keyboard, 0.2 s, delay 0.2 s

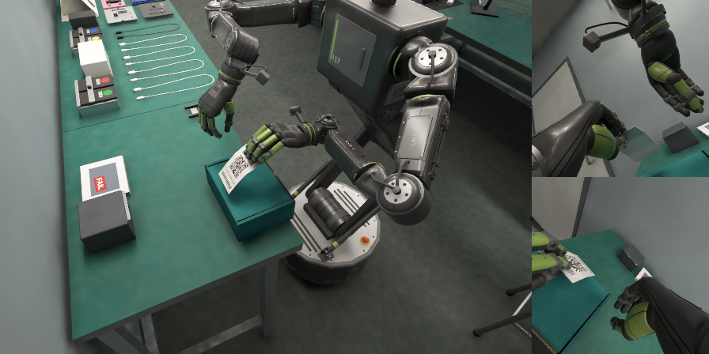R -112 555 665, 6 100 5, -77 8 -63, 14, tips 15 33 125, 21 61 125, 4 61 125, -12 62 122, -27 64 109. L -30 540 561, -78 47 -42, 38 88 28, 0, tips 15 -41 123, 21 -52 125, 4 -54 124, -12 -53 120, -28 -52 110. Base. Camera 727, 1 75 67, 100 -1 0

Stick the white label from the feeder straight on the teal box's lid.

R> w1 L> a1 w1
